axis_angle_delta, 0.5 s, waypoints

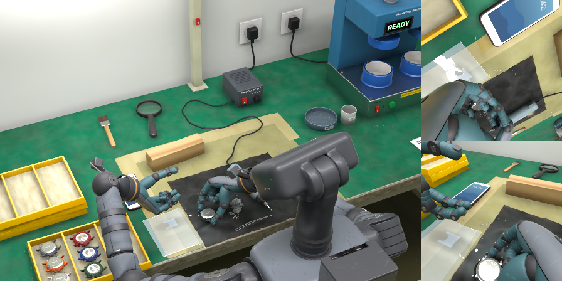R 500 25 19, -11 55 -83, 98 17 -1, 33, tips 16 10 125, 15 73 125, 7 45 65, -10 42 58, -22 41 53. L 538 99 116, 16 -99 -1, 0 -1 100, 67, tips 15 -5 124, 24 -88 125, 7 -88 125, -10 -40 66, -21 -39 59. Camera -718 567 1337, 71 -32 -63, -42 -91 0

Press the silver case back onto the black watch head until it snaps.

right position: -0.1 -0.1 0.8; gripper: 3.7; thumb: -0.1 0.1 0.0; index: 0.0 0.9 0.0; middle: 0.0 -0.1 0.9; ring: 0.0 -0.3 0.6; little: 0.0 -0.1 0.4
left position: 0.0 0.0 0.0; rotation: 0.46 -0.49 -0.74 0.6; gripper: 6.8; thumb: 0.0 0.0 0.0; index: 0.0 0.0 0.0; middle: 0.0 0.0 0.0; ring: 0.0 0.0 0.0; little: 0.0 0.0 0.0
